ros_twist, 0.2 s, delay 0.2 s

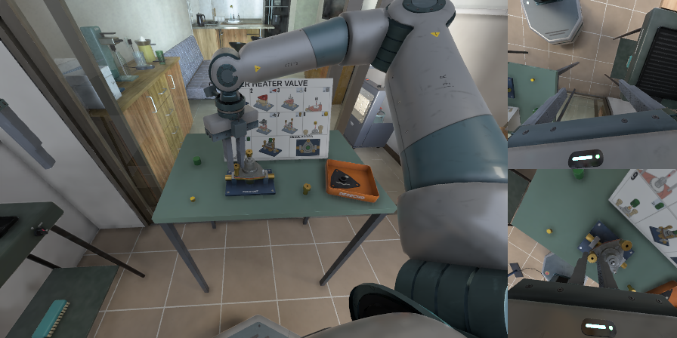R 532 -136 107, 0 0 -100, 20 -98 0, 23. L 542 316 235, 0 0 -100, 0 100 0, 128. Camera 132 -30 468, 68 -28 -68, -38 -93 0

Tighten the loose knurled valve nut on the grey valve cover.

right_twist: {linear: {x: 0.000, y: 0.000, z: 0.000}, angular: {x: 0.01, y: 0.01, z: -2.28}}
right_gripper: {position: 0.000}
left_twist: {linear: {x: 0.000, y: 0.000, z: 0.000}, angular: {x: 0.00, y: 0.00, z: 0.00}}
left_gripper: {position: 0.128}
